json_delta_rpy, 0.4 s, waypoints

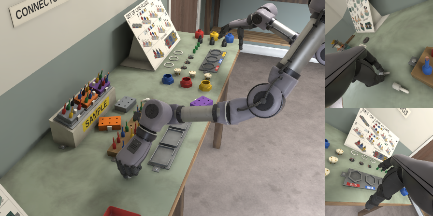R 514 -232 142, 23 0 -97, 97 -10 23, 96, tips 15 -12 123, 26 105 124, 5 106 125, -16 106 122, -40 102 103. L 438 631 15, 1 3 -100, -19 -98 -3, 1, tips 14 -34 124, 21 -55 126, 5 -45 63, -12 -43 56, -28 -40 51. Base. Camera -89 1196 786, 48 -68 -56, -82 -57 0

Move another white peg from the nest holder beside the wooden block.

{"right": {"position": {"x": -0.2, "y": -0.4, "z": 0.6}, "rotation": {"roll": 0.3, "pitch": 0.2, "yaw": 0.0}, "thumb": {"thumb_x": -0.1, "thumb_y": 0.0, "thumb_z": 0.0}}, "left": {"rotation": {"roll": -0.1, "pitch": 0.0, "yaw": 0.0}, "grip": 0.04, "thumb": {"thumb_x": -0.5, "thumb_y": 2.8, "thumb_z": 0.0}, "index": {"index_x": 0.1, "index_y": -1.2, "index_z": -0.8}, "middle": {"middle_x": 0.0, "middle_y": -0.1, "middle_z": 0.0}, "ring": {"ring_x": 0.2, "ring_y": 0.7, "ring_z": -0.1}, "little": {"little_x": 0.4, "little_y": 0.7, "little_z": 0.7}}, "base": {"forward": 0.2, "left": 0.3, "turn_left": 0.0}}
